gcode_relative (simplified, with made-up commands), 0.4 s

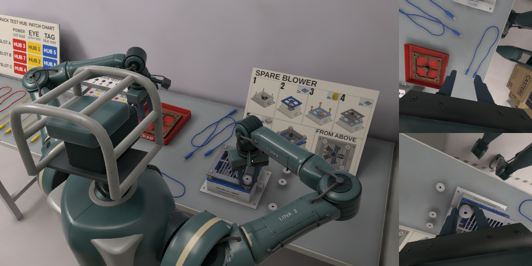R 416 -90 107, 0 1 -100, -75 66 0, 35. L 379 279 223, 1 0 -100, -98 -22 -1, 42. Base. Camera -224 -486 968, 56 50 -66, 62 -78 -7

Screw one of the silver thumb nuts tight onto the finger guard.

T1 G91 G1 X0.2 Y0.0 Z0.4 A-0.1 B0.0 C8.7 S14.2
